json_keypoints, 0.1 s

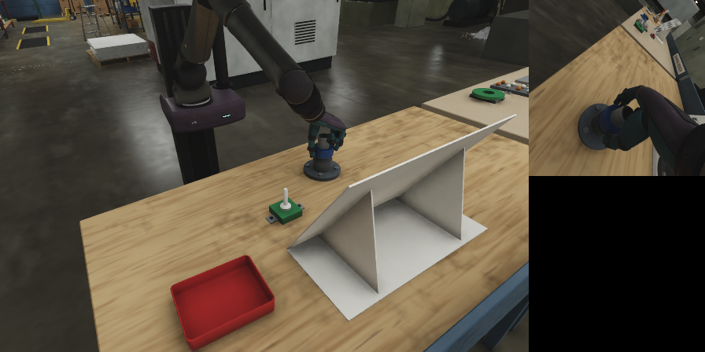R 543 252 935, 0 0 -100, -11 99 0, 64, tips 15 7 124, 24 87 125, 6 86 125, -10 40 65, -22 40 58. Base. Camera 1182 -215 1374, -76 33 -56, 42 91 -4
{"arm": {"points": [542.5, 252.0, 1055.1, 547.3, 209.9, 935.2, 538.1, 293.7, 935.1], "thumb": [15.5, 7.1, 124.1], "index": [23.6, 86.6, 125.2], "middle": [6.2, 86.4, 125.0], "ring": [-9.5, 40.2, 64.6], "little": [-21.5, 39.7, 58.1]}, "base": [0.0, 0.0, 0.000]}

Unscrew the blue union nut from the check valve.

{"arm": {"points": [543.3, 250.8, 1056.3, 524.0, 212.9, 936.4, 562.6, 288.0, 936.2], "thumb": [15.1, 7.4, 124.0], "index": [23.8, 86.5, 125.1], "middle": [6.0, 86.2, 124.9], "ring": [-9.6, 40.4, 65.2], "little": [-21.3, 39.3, 59.3]}, "base": [0.0, -0.1, 0.000]}
